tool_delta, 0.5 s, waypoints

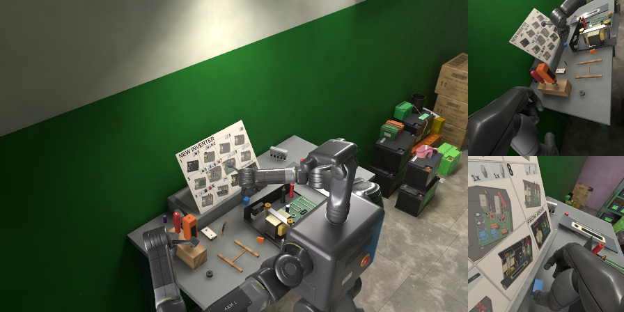R 52 1295 1563, -26 94 22, 65 0 76, 26, tips 15 19 125, 15 75 126, 6 44 74, -10 40 66, -21 39 60. L -206 1103 981, 1 100 0, -1 0 -100, 27, tips 16 -18 107, 16 -76 107, 6 -43 74, -10 -40 66, -21 -39 60. Base. Camera 1375, 0 57 82, 100 1 0

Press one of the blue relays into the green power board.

R495500515500500500499t500500500i500500500m500500500l500500500 L500500500500500500500i501499500m500500499r500500500l500500500 B500500500
